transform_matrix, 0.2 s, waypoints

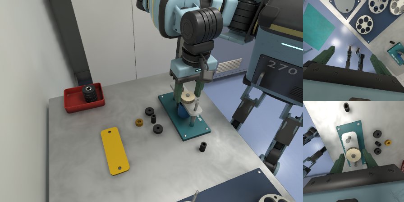R 443 -232 98, 0 0 -100, 86 -50 0, 55. L 483 130 216, 0 0 -100, 0 -100 0, 110. Base. Camera 837 -53 491, -55 -44 -71, -63 77 1
right matrix: 0.503 0.865 0.004 0.443 0.865 -0.503 0.004 -0.232 0.005 0.001 -1.000 0.098; gripper: 0.055
left matrix: 1.000 0.001 0.000 0.483 0.001 -1.000 0.000 0.130 0.000 0.000 -1.000 0.216; gripper: 0.110
base: 0.000 0.000 0.000

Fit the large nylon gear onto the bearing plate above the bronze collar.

right matrix: 0.502 0.865 0.004 0.444 0.865 -0.502 0.004 -0.232 0.005 0.002 -1.000 0.098; gripper: 0.057
